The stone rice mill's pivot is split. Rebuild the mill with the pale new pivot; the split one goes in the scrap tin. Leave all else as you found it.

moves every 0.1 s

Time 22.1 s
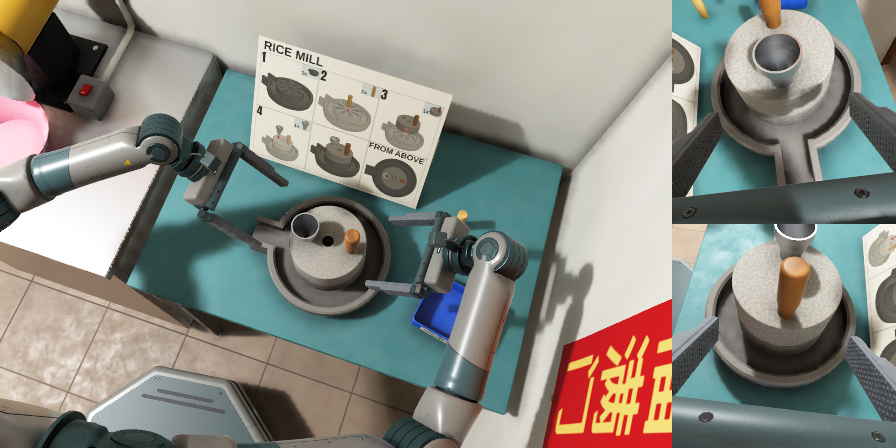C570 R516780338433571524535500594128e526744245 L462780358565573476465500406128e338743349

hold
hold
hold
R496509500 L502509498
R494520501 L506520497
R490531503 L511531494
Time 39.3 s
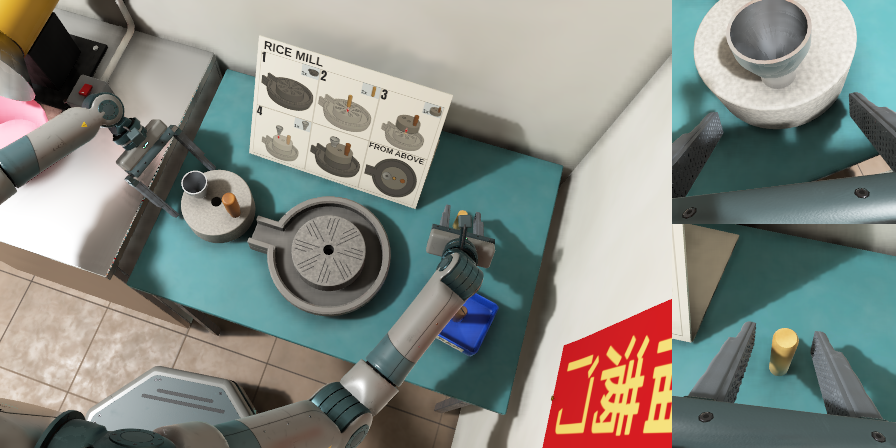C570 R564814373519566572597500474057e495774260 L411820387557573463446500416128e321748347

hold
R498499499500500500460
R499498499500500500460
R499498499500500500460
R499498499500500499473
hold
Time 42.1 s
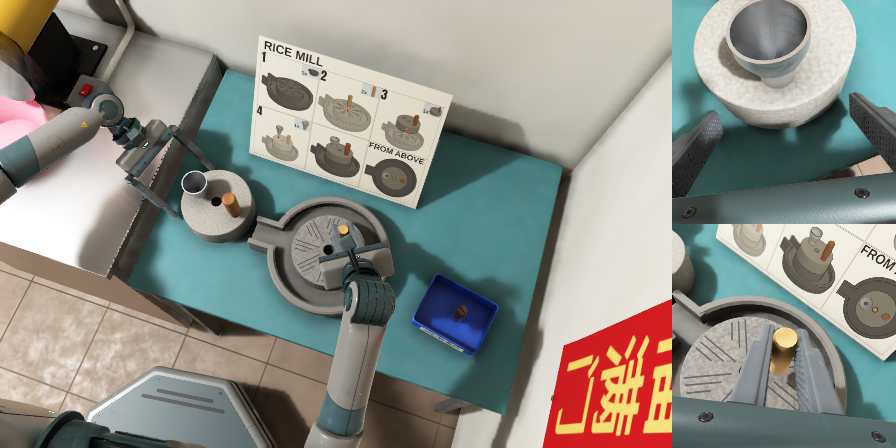C570 R497790355483567573597499524021e485782232 L411820387557573463446500416128e321748347

R472509491
hold
hold
hold
hold
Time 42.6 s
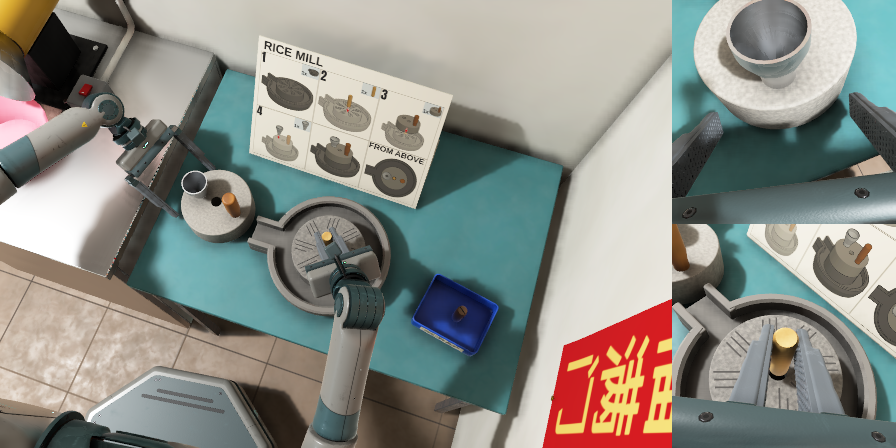C570 R488793352475566571594500533021e484783230 L411820387557573463446500416128e321748347

hold
R499504499
R499509499
R499514499
R499516499
R499517499
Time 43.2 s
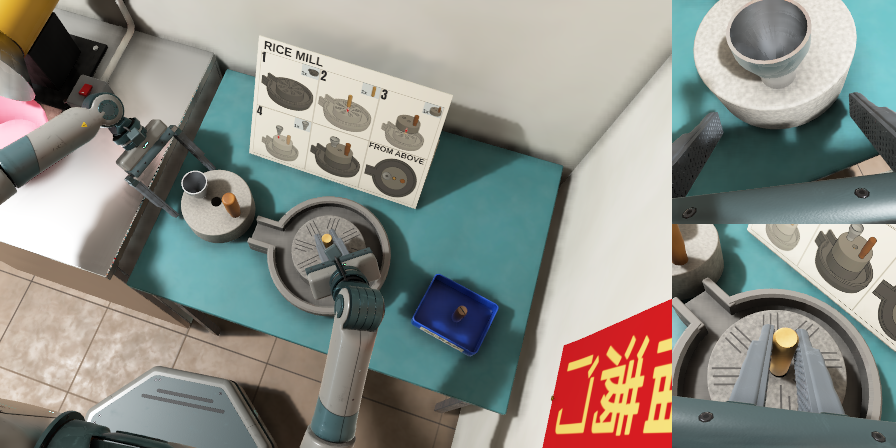C570 R488796352475567570594500533021e482783229 L411820387557573463446500416128e321748347

R499517499
R499517499
R499515499
R499510499
hold
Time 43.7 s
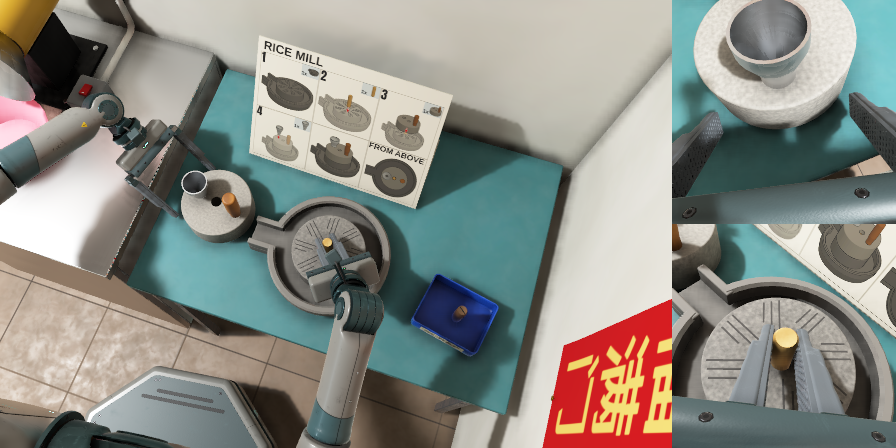C570 R488803352475566571594500533021e480785227 L411820387557573463446500416128e321748347

R499502499
hold
hold
R499499499500500500540
R499499499500500500540
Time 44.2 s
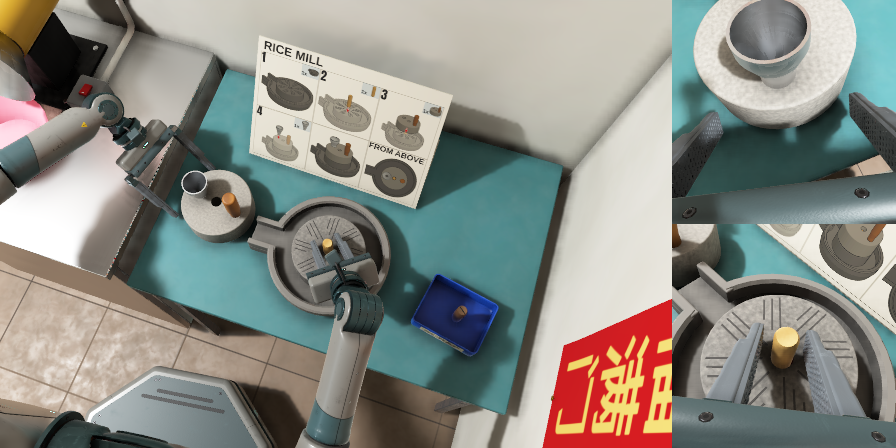C570 R488803352475566571594500533056e479785227 L411820387557573463446500416128e321748347

R499498499500500500540
R499498499500500500540
R499498499500500500540
R499498499500500500527
hold
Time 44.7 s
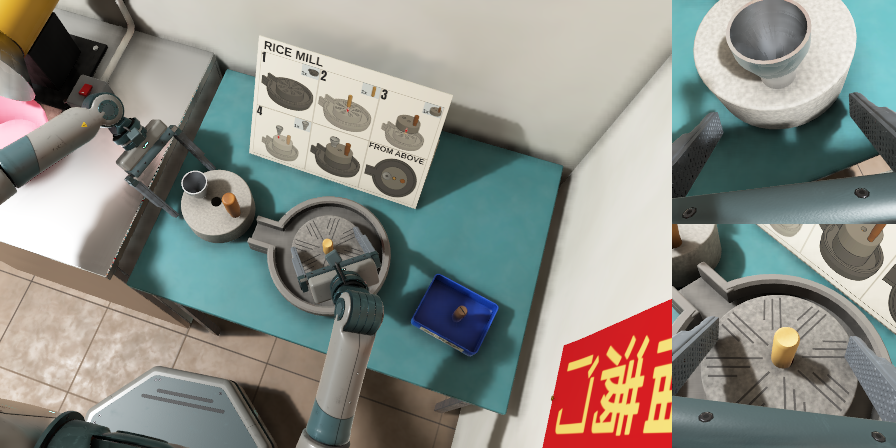C570 R488803352475567570594500533128e480785227 L411820387557573463446500416128e321748347

hold
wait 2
R501493494
R505485485
R507477480500499499500
R506473482500496499500
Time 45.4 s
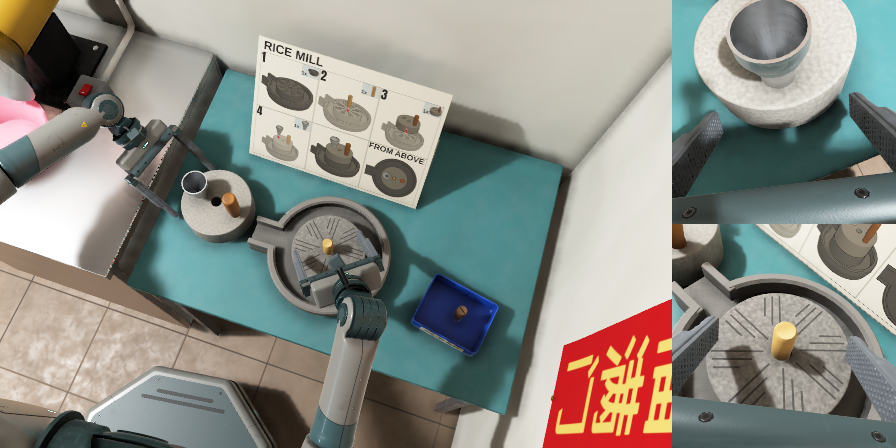C570 R490799348475567570594500533128e481784225 L411820387557573463446500416128e321748347

R496477496499491499500
R478484515499484499500
R460493530498478499500
R445499537498475499500
R436504537498474499500
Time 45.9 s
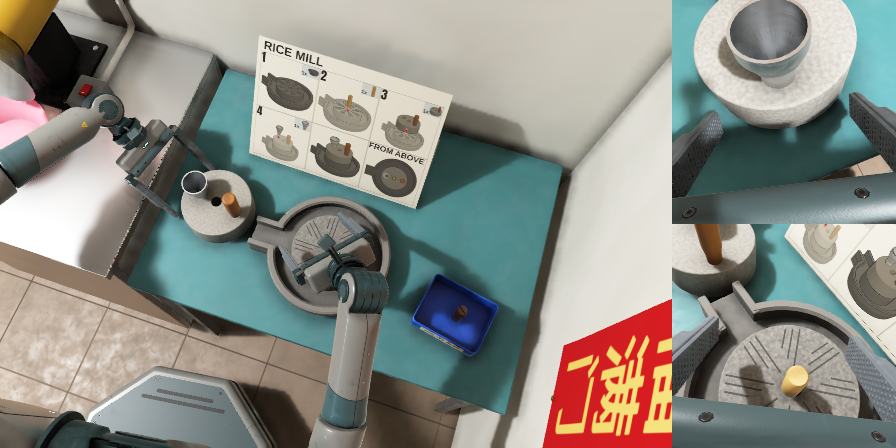C570 R481795354463568563586499551128e489780234 L411820387557573463446500416128e321748347

R430509533498474499500
R428514528499474499500
R429520522499475499500
R437524514499477499500
R448527505499481499500
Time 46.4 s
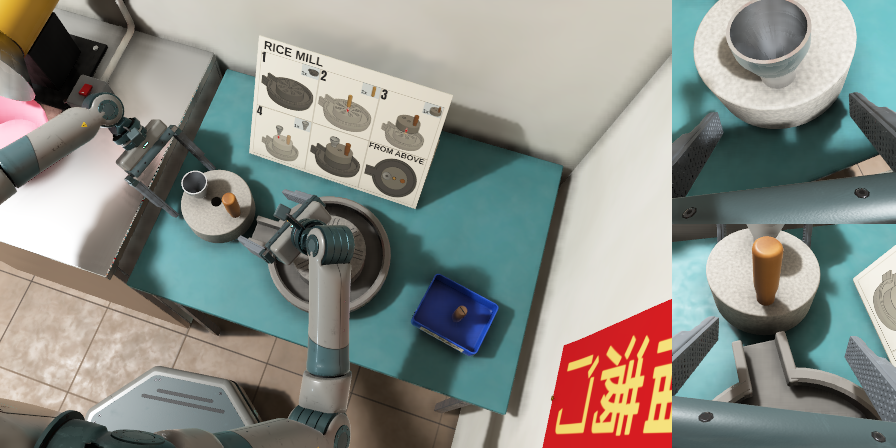C570 R453802365444570544562500578128e486781253 L411820387557573463446500416128e321748347

R464523499499486499500
R479515497
hold
R496502498
hold
